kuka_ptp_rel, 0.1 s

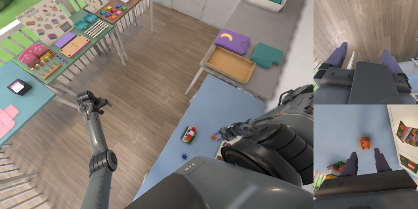R joints -5 78 -97 88 10 12 -6, -40 -463 822, -3 37 -93, -100 -9 0, 44. L joints 32 -3 -4 61 -3 -93 8, 607 188 980, 0 0 -100, 0 -100 0, 94. Torso joints 706. Base. Camera 205 -28 1731, 27 -17 -95, -53 -85 0

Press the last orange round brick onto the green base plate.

; hold
